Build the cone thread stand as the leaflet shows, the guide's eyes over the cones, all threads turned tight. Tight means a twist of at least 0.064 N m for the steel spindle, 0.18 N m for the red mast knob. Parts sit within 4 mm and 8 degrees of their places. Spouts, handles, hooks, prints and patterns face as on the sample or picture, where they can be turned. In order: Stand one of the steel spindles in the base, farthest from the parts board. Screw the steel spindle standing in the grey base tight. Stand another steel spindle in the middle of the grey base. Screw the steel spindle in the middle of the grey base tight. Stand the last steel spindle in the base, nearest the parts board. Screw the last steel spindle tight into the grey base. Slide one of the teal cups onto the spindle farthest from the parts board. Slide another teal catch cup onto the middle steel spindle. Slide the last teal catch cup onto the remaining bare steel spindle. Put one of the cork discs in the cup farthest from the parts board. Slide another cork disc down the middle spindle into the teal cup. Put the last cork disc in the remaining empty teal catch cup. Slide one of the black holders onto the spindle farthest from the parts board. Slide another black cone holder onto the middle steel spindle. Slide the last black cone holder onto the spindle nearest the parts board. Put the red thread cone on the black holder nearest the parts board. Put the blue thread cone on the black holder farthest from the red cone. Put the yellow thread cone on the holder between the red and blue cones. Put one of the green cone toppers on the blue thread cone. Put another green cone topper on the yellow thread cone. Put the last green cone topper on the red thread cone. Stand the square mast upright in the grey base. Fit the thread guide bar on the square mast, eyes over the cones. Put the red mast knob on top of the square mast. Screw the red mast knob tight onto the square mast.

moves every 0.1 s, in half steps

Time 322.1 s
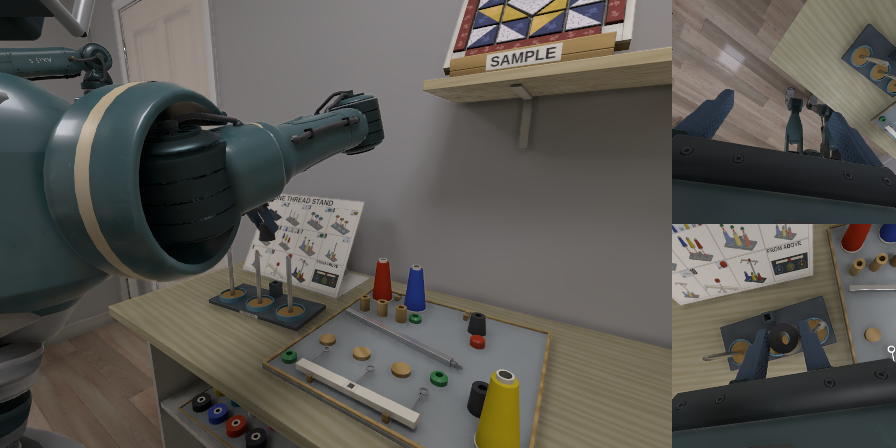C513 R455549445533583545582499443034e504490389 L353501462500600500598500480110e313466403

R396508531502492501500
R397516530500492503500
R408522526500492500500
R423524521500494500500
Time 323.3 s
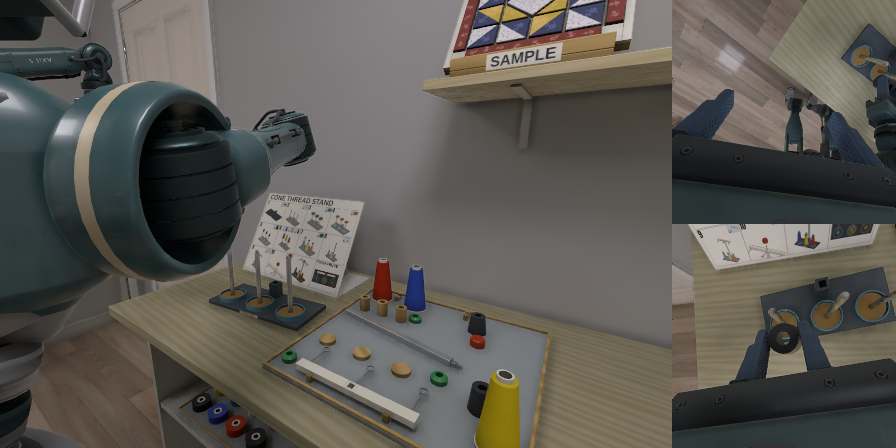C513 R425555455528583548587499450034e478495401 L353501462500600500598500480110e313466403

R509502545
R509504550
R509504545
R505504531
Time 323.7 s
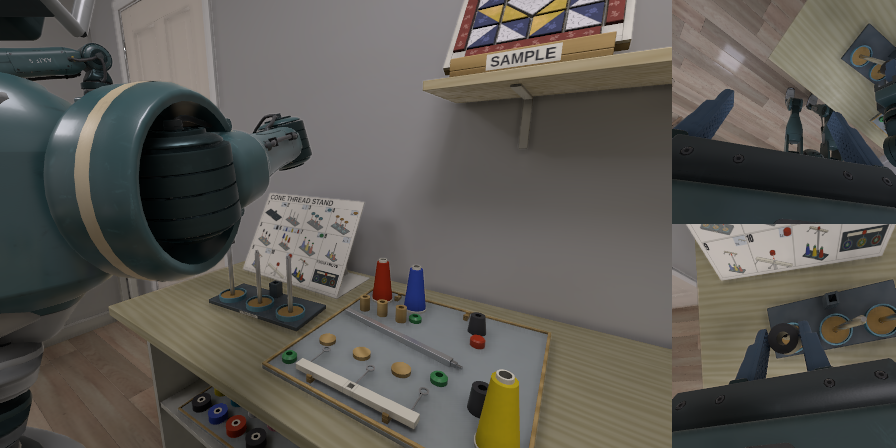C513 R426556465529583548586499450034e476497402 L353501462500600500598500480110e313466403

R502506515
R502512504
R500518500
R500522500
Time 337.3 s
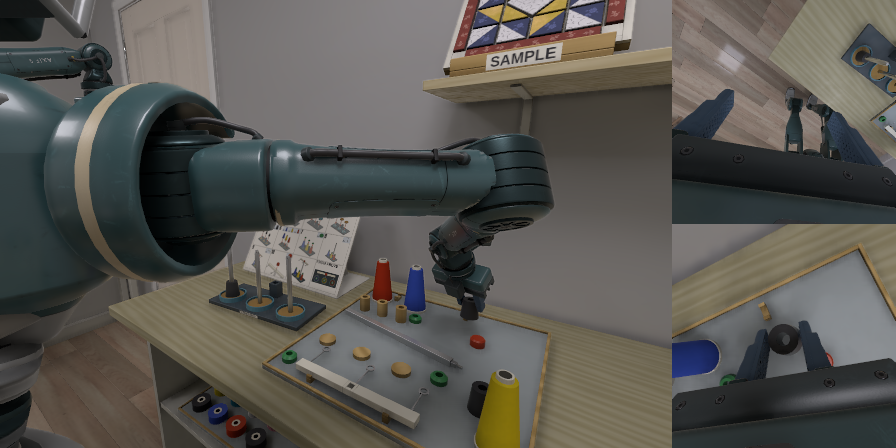C513 R574587419542583537567499426035e540509332 L353501462500600500598500480110e313466403

R416442514
R407446515
R402450518
R401452520e496482526
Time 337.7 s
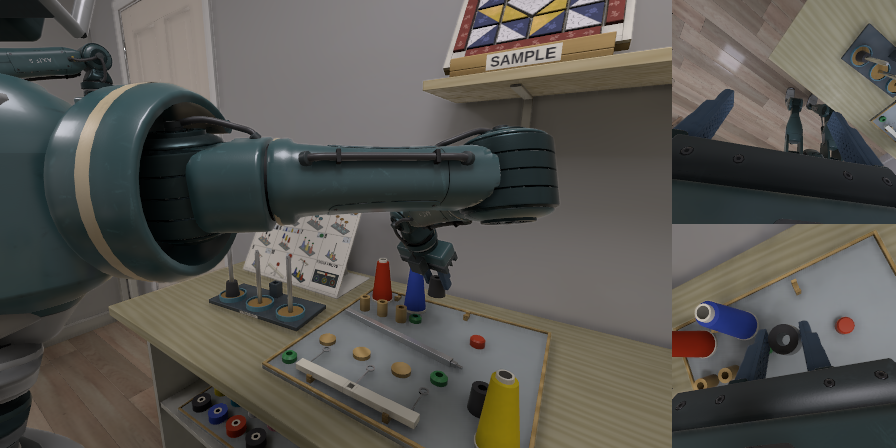C513 R555575422543583537567499425035e540507331 L353501462500600500598500480110e313466403

R401456520499502502500
R400458517
R398462517
R398462517
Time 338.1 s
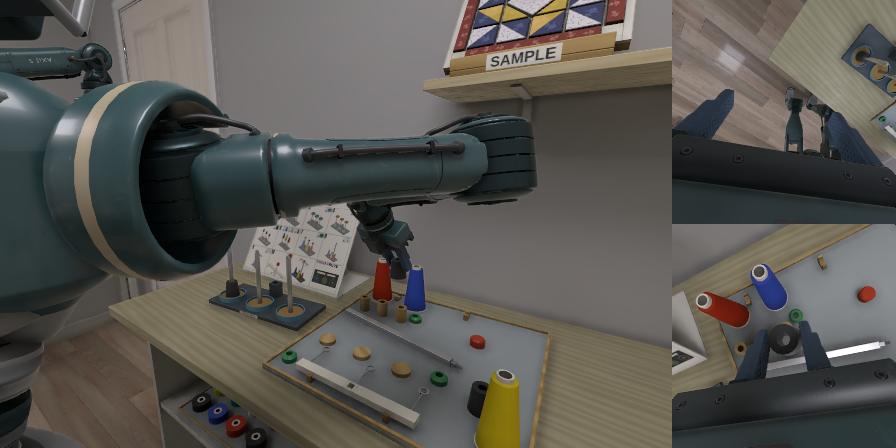C513 R533566426543583537566499425035e539504339 L353501462500600500598500480110e313466403

R396464518e483476565
R398466520500502500500e479470569
R396468518
R395470520
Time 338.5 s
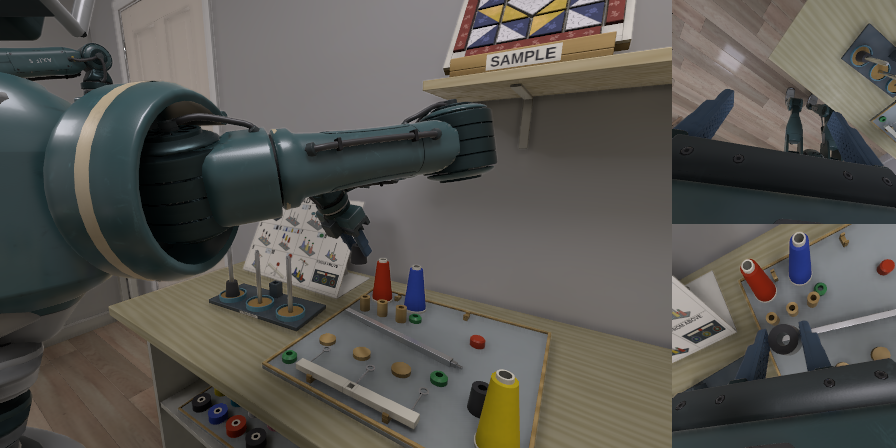C513 R511558430543583536565499424035e535498354 L353501462500600500598500480110e313466403

R394474519
R394476519e450476581
R394478519e443476580
R392480520e437480578
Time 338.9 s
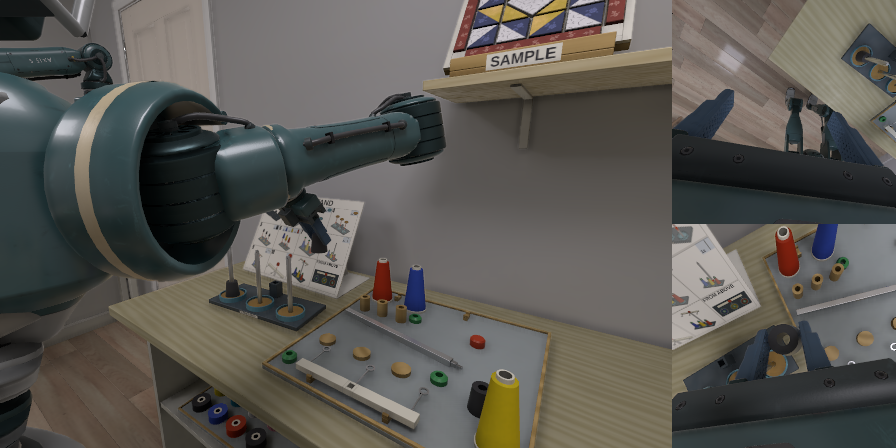C513 R488552434543582536565499424035e524493371 L353501462500600500598500480110e313466403

R391486519e427484577
R392492520500502503500e424490572
R392498520e417496568
R394506519
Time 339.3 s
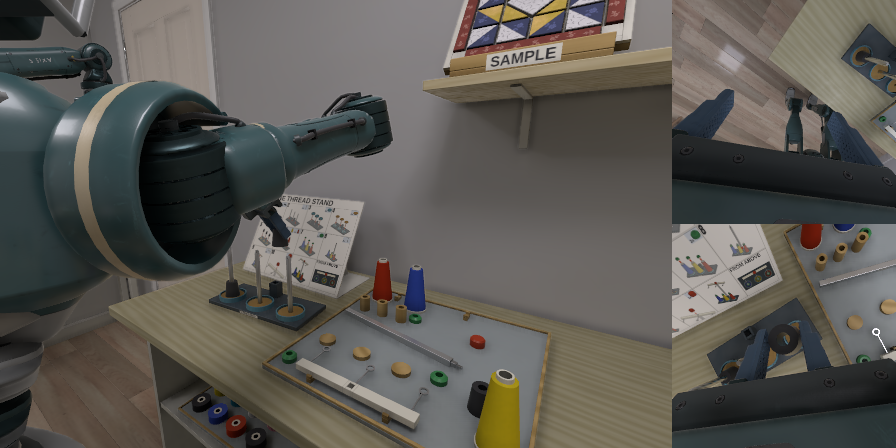C513 R464550439543583536564500423035e507491387 L353501462500600500598500480110e313466403

R403514517500500500500
R419518514
R443520511
R462518507
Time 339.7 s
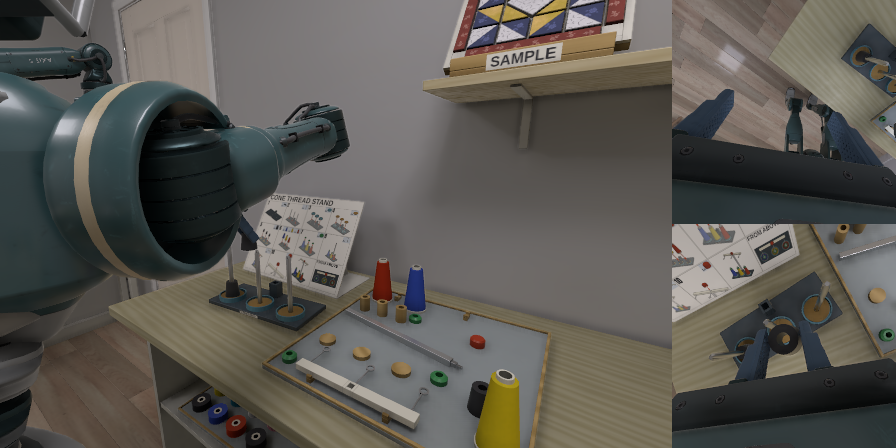C513 R447554442544583536564499423035e492494397 L353501462500600500598500480110e313466403

R483510504
hold
R500500500
hold
R500500503
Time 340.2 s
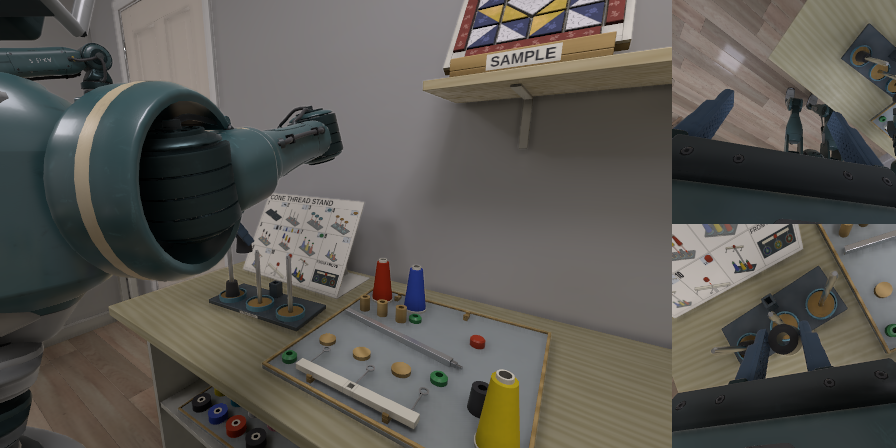C513 R444555442543583536564500423035e490494398 L353501462500600500598500480110e313466403

R511502520
R521502537
R524504542
R520504538498500499500
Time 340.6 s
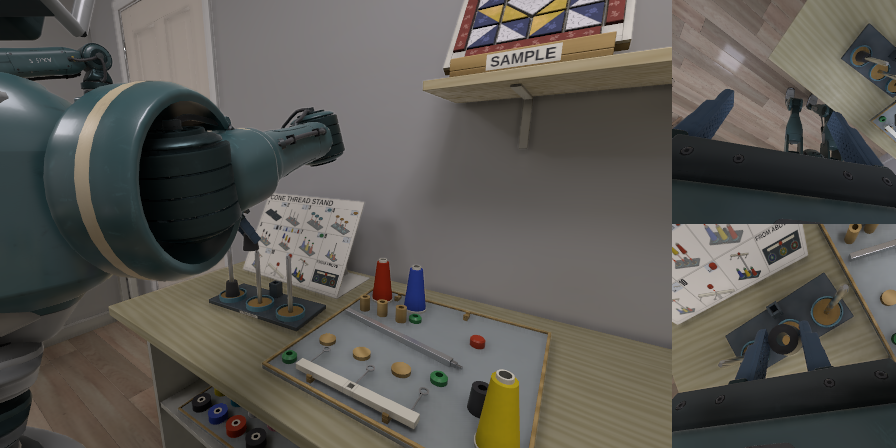C513 R448556449543583536564500423035e491495398 L353501462500600500598500480110e313466403

R512506526
R505508512
R502512504
R500516500
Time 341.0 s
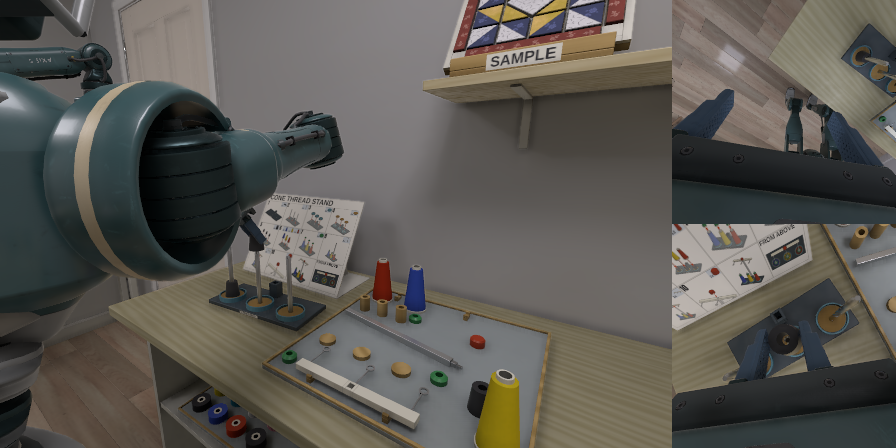C513 R449558452544583535564499423035e490497398 L353501462500600500598500480110e313466403

R500522500
R500528500
R500540500
R500554500
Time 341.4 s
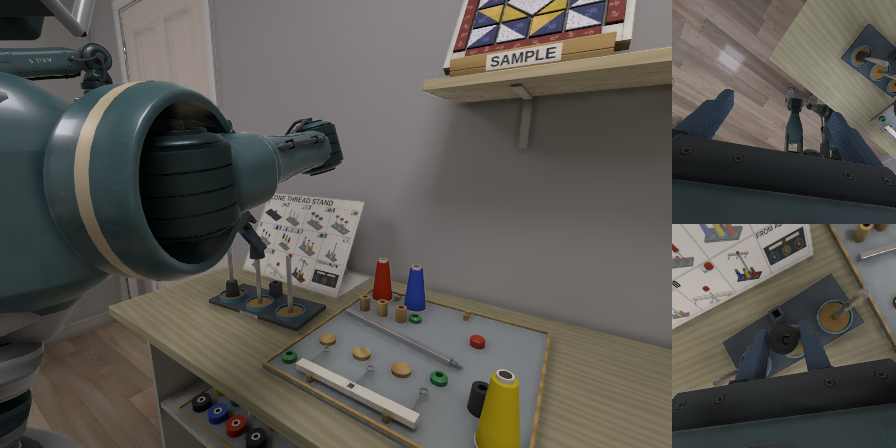C513 R450564452544583535564499423035e490500399 L353501462500600500598500480110e313466403

R500570500
R500578500e489538506
R500582500e488536505
R500580500
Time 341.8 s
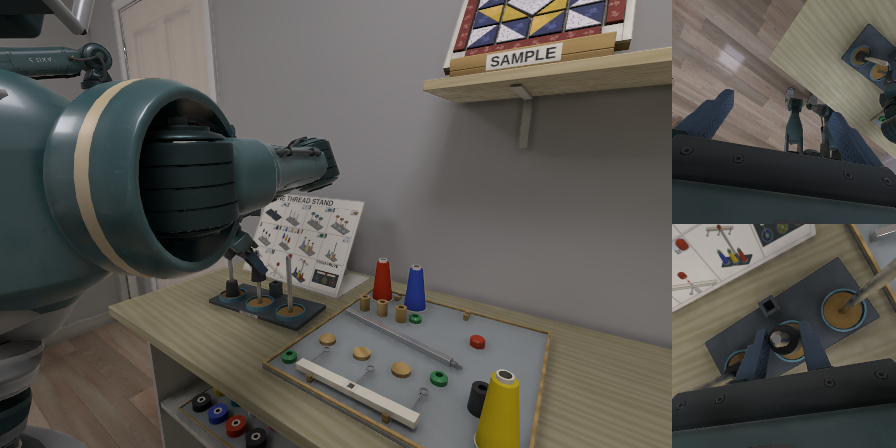C513 R450580452544583535564499423035e488508400 L353501462500600500598500480110e313466403

R500576500
R500564500
R500540500
R499516502
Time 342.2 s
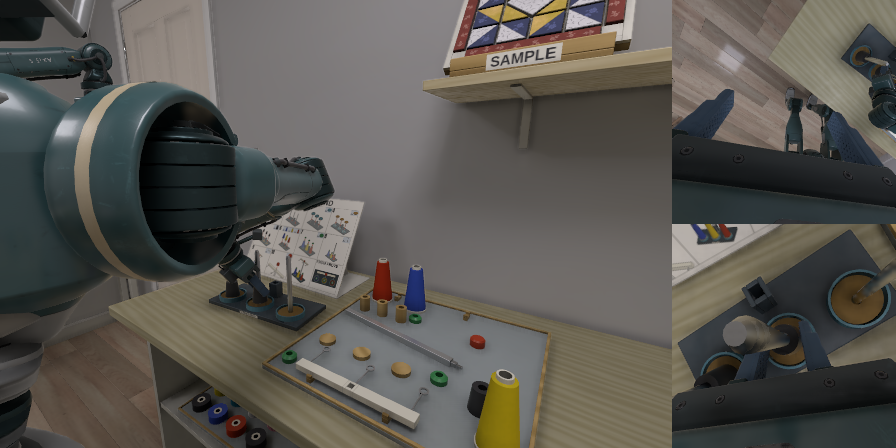C513 R450593452544583535564499423035e485516400 L353501462500600500598500480110e313466403

hold
hold
hold
R500504500500500500510
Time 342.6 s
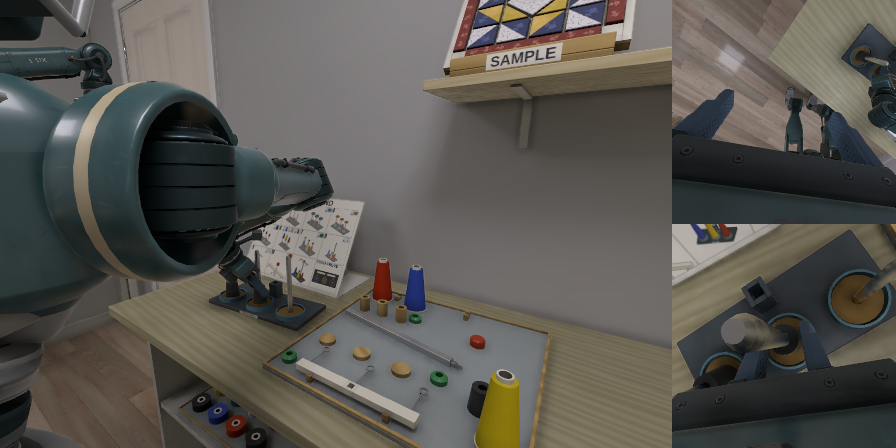C513 R450593452544582536564499423036e485516400 L353501462500600500598500480110e313466403

R500500500499500502508
R502484501
R500468500502500501500
R500468500
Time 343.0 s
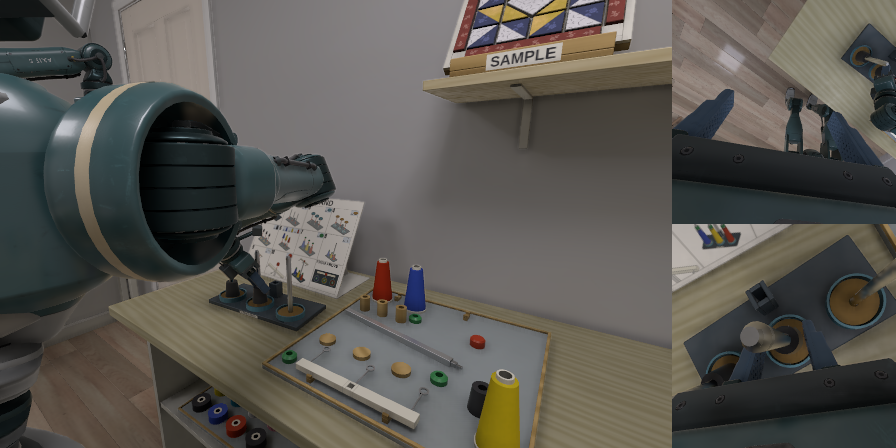C513 R449590452543583536564499423043e486514400 L353501462500600500598500480110e313466403

R500476500
R500486500
hold
R500500500
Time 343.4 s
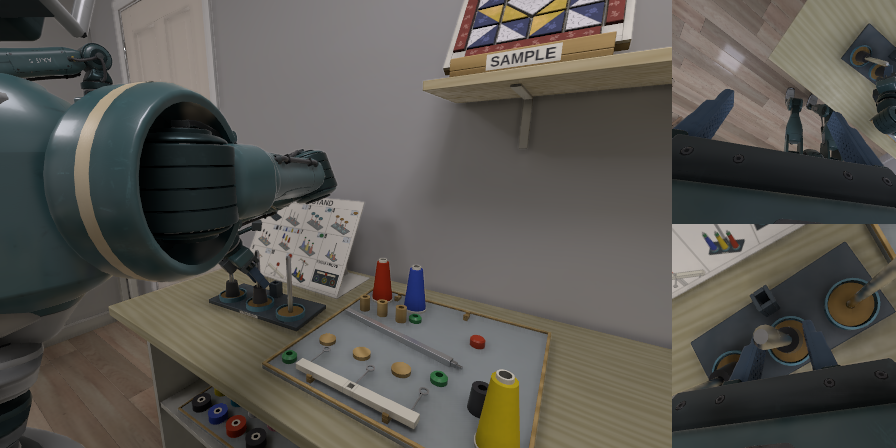C513 R449587452544583536564499423043e487512400 L353501462500600500598500480110e313466403

R500500500500502500474
hold
hold
R500502500
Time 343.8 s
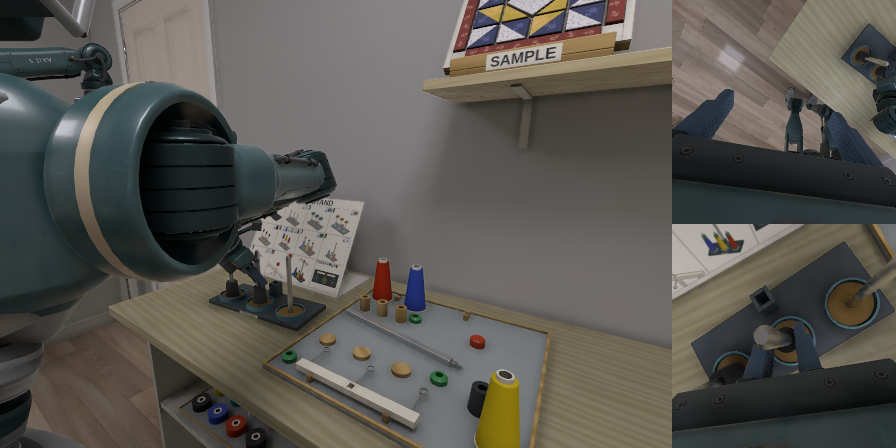C513 R449587452544583535563499423019e487512400 L353501462500600500598500480110e313466403

hold
hold
hold
R500504500
R500510500
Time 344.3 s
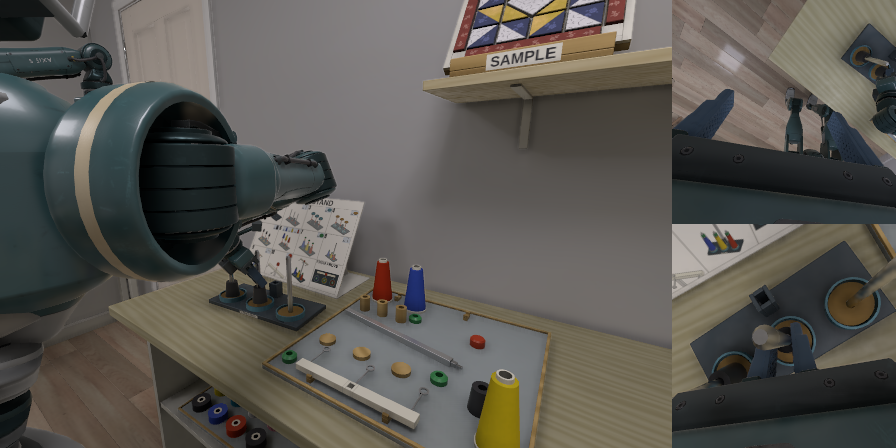C513 R450588452544583535563499423017e487513400 L353501462500600500598500480110e313466403

R500518500
R500528500
R500536500
R502532501
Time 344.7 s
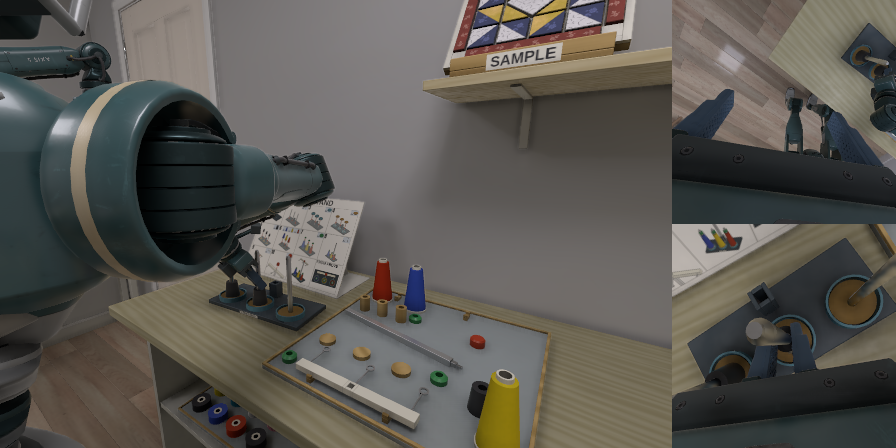C513 R449589452545582536563499423017e486514400 L353500462500600500598500480110e313466403

hold
hold
R502518501
R502504501497498503523
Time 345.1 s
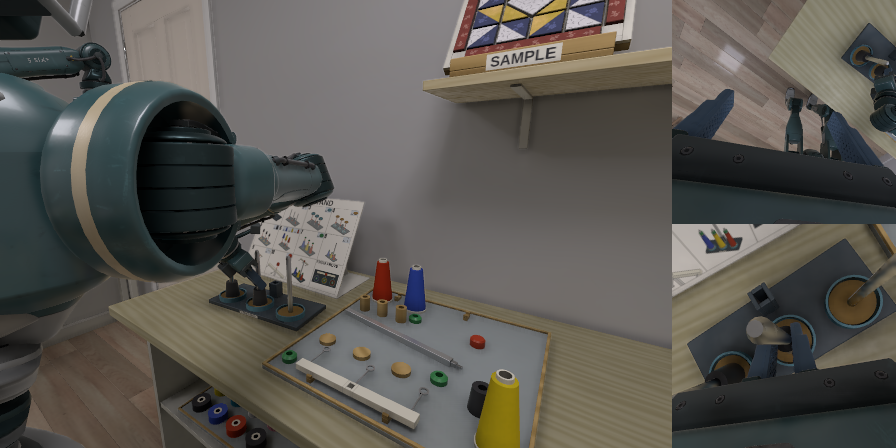C513 R449589452545582536563499423017e485514400 L353501462500600500598500480110e313466403

R502502501
hold
hold
hold
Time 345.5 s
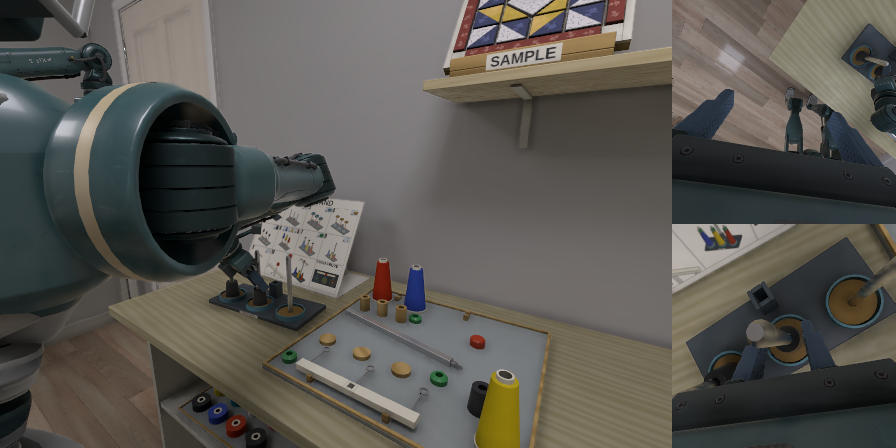C513 R449589452544583535564499423040e486514400 L353501462500600500598500480110e313466403

hold
R500496500
R500482500
R502464501
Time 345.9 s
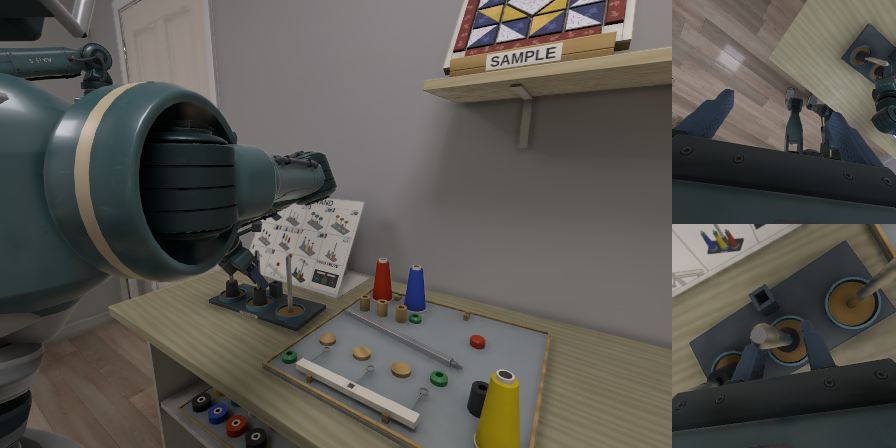C513 R449587452544582536564499423040e487513400 L353501462500600500598500480110e313466403

R500442500
R501424498
R504406495500502500500e514442493
R512398489499504502500
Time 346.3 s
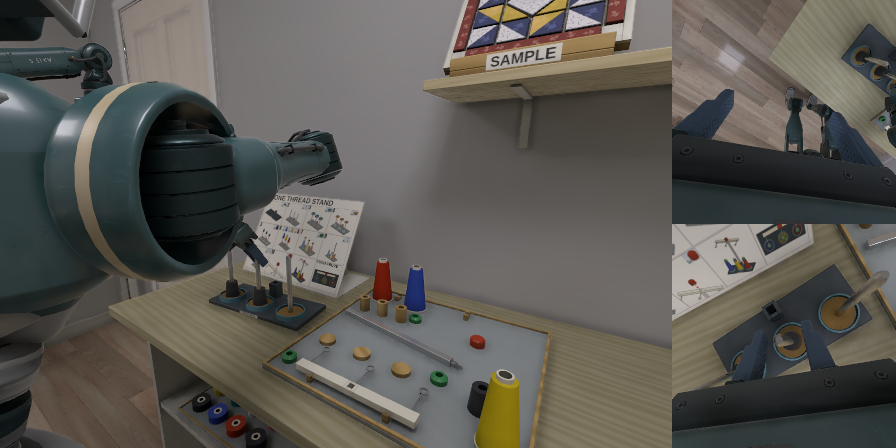C513 R450569452544583535563499423040e489504399 L353501462500600500598500480110e313466403

R533406471499512504500
R555424452498520506500
R572452438496526507500
R583476429498528509514
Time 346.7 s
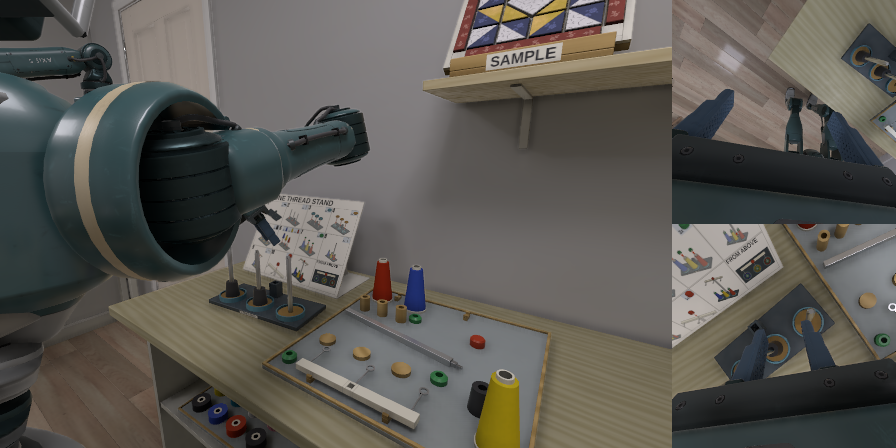C513 R463555441544585527551501414040e501495392 L353501462500600500598500480110e313466403

R587496425496530507500
R587506425496532507500e574500440
R587516425498532506500
R588522426496532505500
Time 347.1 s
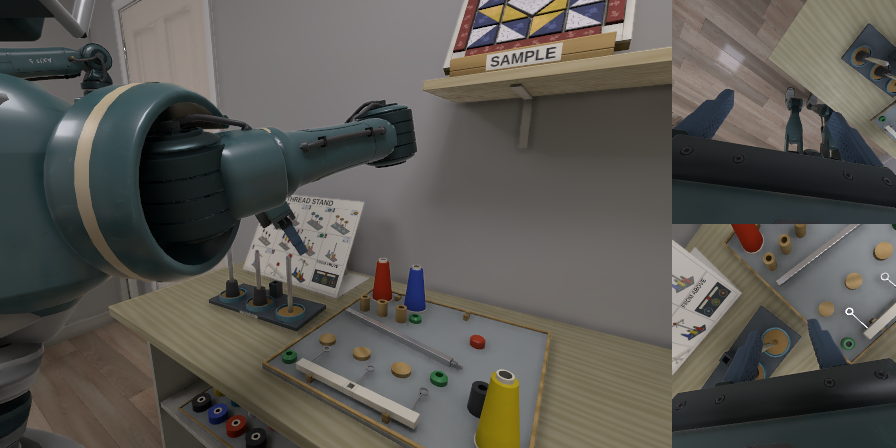C513 R481556425545588516530502405054e518495379 L353501462500600500598500480110e313466403

R587526425496532505500
R586528426497532503500
R584530428497532500500
R584532428497532500500e543514418
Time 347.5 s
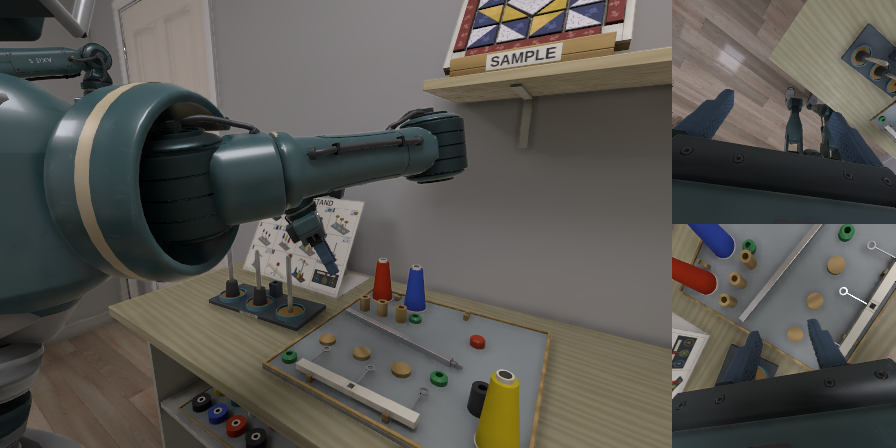C513 R500562408545589503507500400054e531500362 L353501462500600500598500480110e313466403

R583532429497530500500
R582532428497530500500
R582534428496530499500
R583536429497530497500
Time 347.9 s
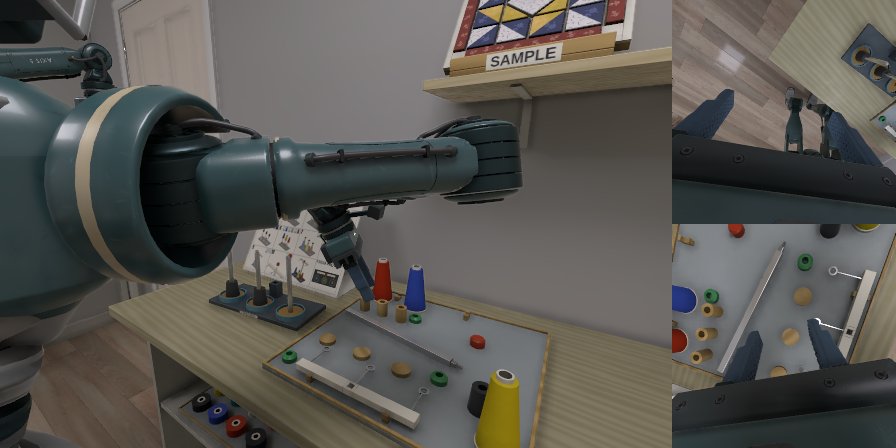C513 R518570393545589492484499401054e539504342 L353501462500600500598500480110e313467403

R583536429497530495500
R582536428497530495500
R583534429497530495500
R582534431498530493500
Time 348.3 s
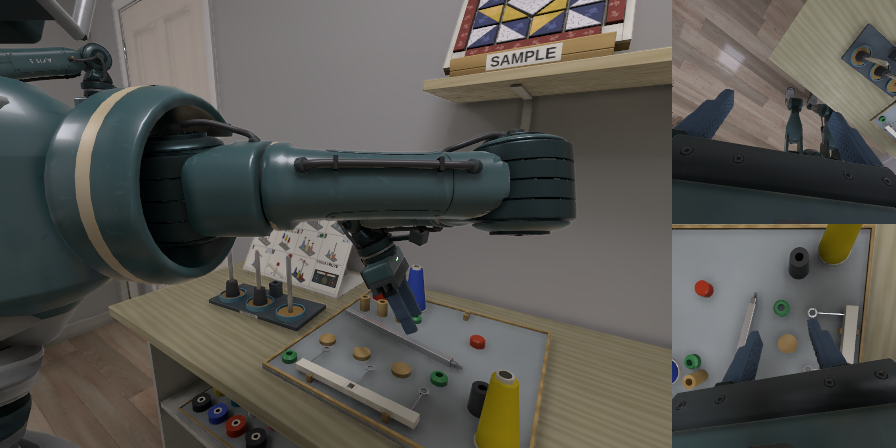C513 R535577377544587480462498407054e540509324 L353501462500600500598500480110e313467403

R580534429498530493500
R580534429498528493500
R575528435497526492500
R564522445497522492500
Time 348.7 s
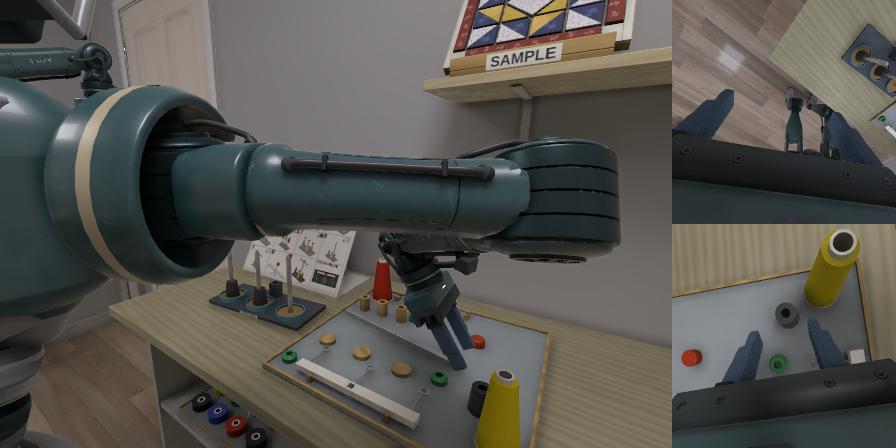C513 R552584363544584469444499417054e539511311 L353501462500600500598500480110e313467403

R548514460500516494500
R532508472500512494500
R515504486
R504500495
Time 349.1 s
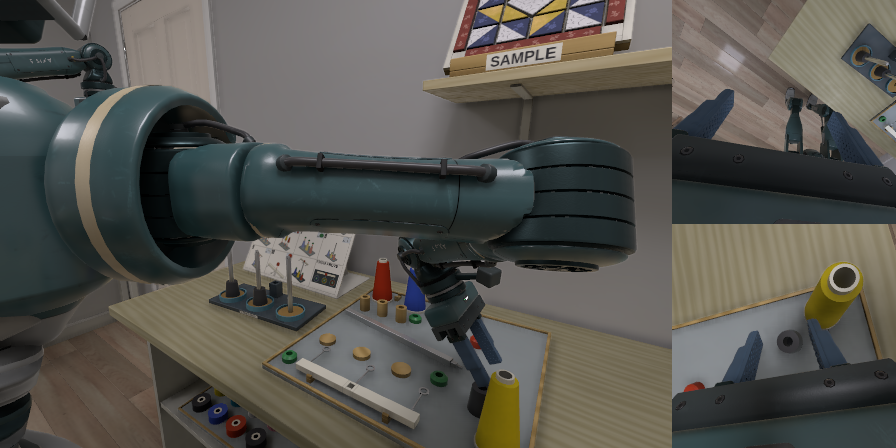C513 R558586357544583465438500421054e538511307 L353501462500600500598500480110e313467403

hold
hold
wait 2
R499512504
R498526506499500502500
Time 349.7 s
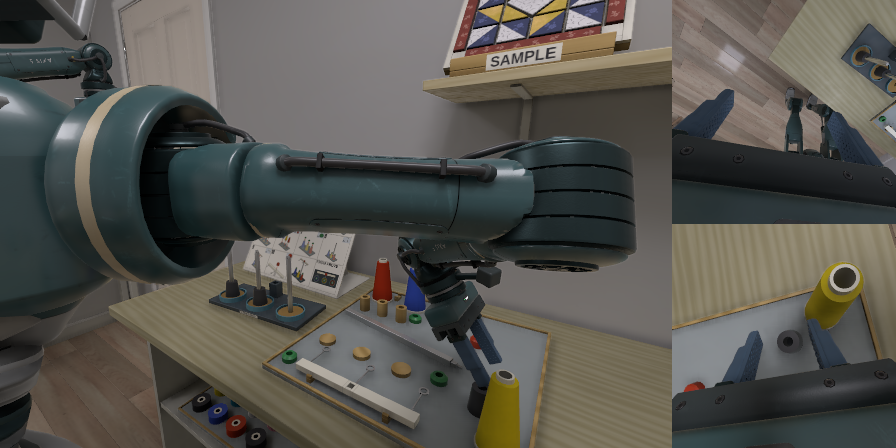C513 R558586358544583466438500421054e538511308 L353501462500600500598500480110e313467403

R497540503
R499546502
R499540502
R499530502
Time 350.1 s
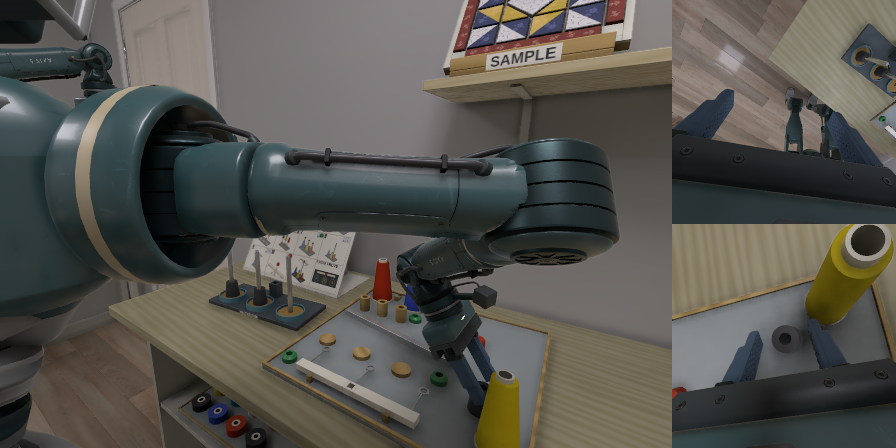C513 R557595358544583465438499421054e539511313 L353501462500600500598500480110e313467403

R500518500
R500510500
hold
hold
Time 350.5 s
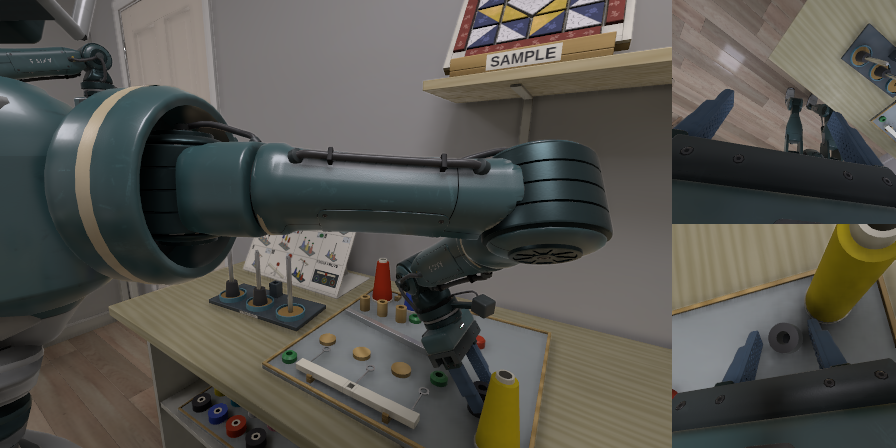C513 R557598358544583465438499421054e539512314 L353501462500600500598500480110e313467403

R500500500500500500460
R500500500500500500460
R500500500500500500460
R500500500500500500460
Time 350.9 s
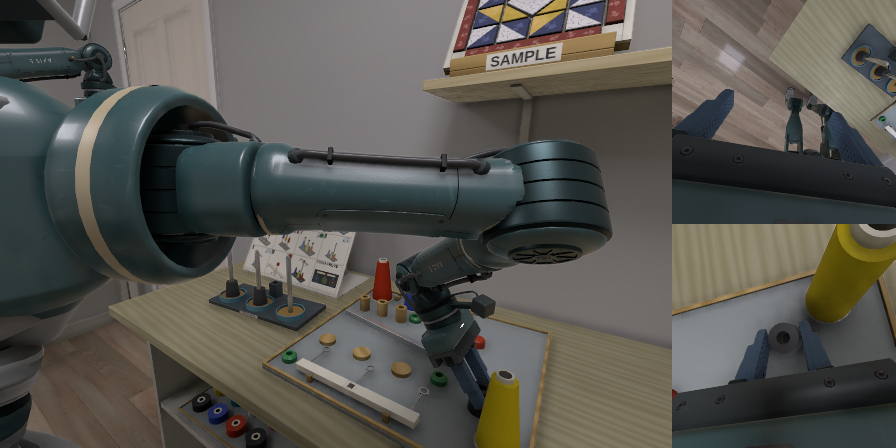C513 R557598358544583465438499421034e539512314 L353501462500600500598500480110e313467403

R500500500500500500465
hold
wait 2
R500488500
R499474502500498500500
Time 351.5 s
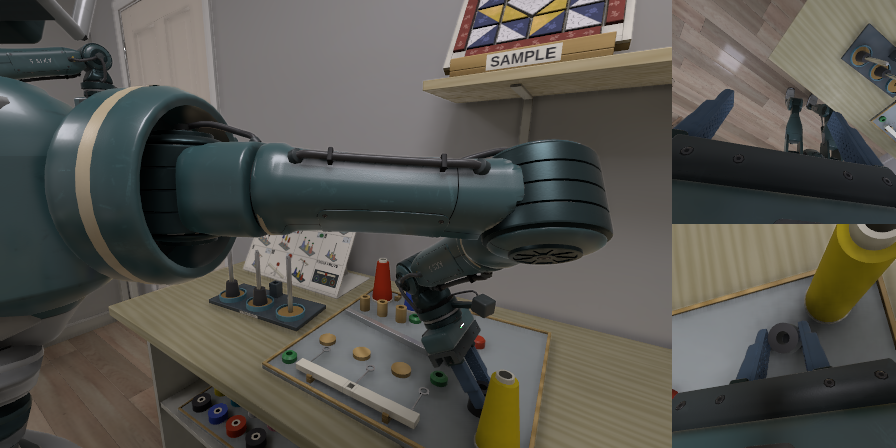C513 R557597358544583465438499421033e539512314 L353501462500600500598500480110e313467403

R495460512500494500500
R489452525500486500500
R477448541500476500500
R468450555500470500500
